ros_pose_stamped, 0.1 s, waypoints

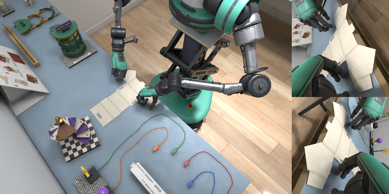R 482 -118 25, 43 -19 -88, 29 95 -6, 28, tips 15 25 124, 24 68 126, 7 68 125, -10 40 66, -21 39 59. L 493 121 21, 45 15 -88, -22 97 5, 28, tips 15 -25 124, 24 -68 126, 6 -68 125, -10 -40 66, -22 -39 60. Base. Camera 768 484 910, -30 -39 -87, -73 68 -5
right_pose: {position: {x: 0.4823, y: -0.1180, z: 0.0252}, orientation: {x: 0.137, y: 0.960, z: -0.067, w: 0.235}}
right_gripper: {position: 0.0278}
right_thumb: {thumb_x: 0.0149, thumb_y: 0.0255, thumb_z: 0.1243}
right_index: {index_x: 0.0239, index_y: 0.0680, index_z: 0.1257}
right_middle: {middle_x: 0.0066, middle_y: 0.0684, middle_z: 0.1254}
right_ring: {ring_x: -0.0099, ring_y: 0.0401, ring_z: 0.0660}
right_little: {little_x: -0.0210, little_y: 0.0393, little_z: 0.0593}
left_pose: {position: {x: 0.4931, y: 0.1213, z: 0.0212}, orientation: {x: -0.103, y: 0.963, z: 0.052, w: 0.241}}
left_gripper: {position: 0.0279}
left_thumb: {thumb_x: 0.0150, thumb_y: -0.0253, thumb_z: 0.1243}
left_index: {index_x: 0.0238, index_y: -0.0680, index_z: 0.1256}
left_middle: {middle_x: 0.0060, middle_y: -0.0684, middle_z: 0.1254}
left_ring: {ring_x: -0.0099, ring_y: -0.0399, ring_z: 0.0656}
left_little: {little_x: -0.0217, little_y: -0.0386, little_z: 0.0599}
base: {forward: 0.0000, left: 0.0000, turn_left: 0.000}

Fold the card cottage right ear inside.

right_pose: {position: {x: 0.4531, y: -0.1181, z: 0.0184}, orientation: {x: 0.135, y: 0.962, z: -0.065, w: 0.230}}
right_gripper: {position: 0.0275}
right_thumb: {thumb_x: 0.0151, thumb_y: 0.0257, thumb_z: 0.1243}
right_index: {index_x: 0.0238, index_y: 0.0680, index_z: 0.1257}
right_ring: {ring_x: -0.0099, ring_y: 0.0401, ring_z: 0.0659}
right_little: {little_x: -0.0215, little_y: 0.0393, little_z: 0.0589}
left_pose: {position: {x: 0.4603, y: 0.1218, z: 0.0140}, orientation: {x: -0.103, y: 0.965, z: 0.051, w: 0.237}}
left_gripper: {position: 0.0281}
left_thumb: {thumb_x: 0.0151, thumb_y: -0.0254, thumb_z: 0.1243}
left_index: {index_x: 0.0238, index_y: -0.0679, index_z: 0.1257}
left_ring: {ring_x: -0.0099, ring_y: -0.0400, ring_z: 0.0662}
left_little: {little_x: -0.0212, little_y: -0.0386, little_z: 0.0596}
base: {forward: 0.0000, left: 0.0003, turn_left: 0.000}
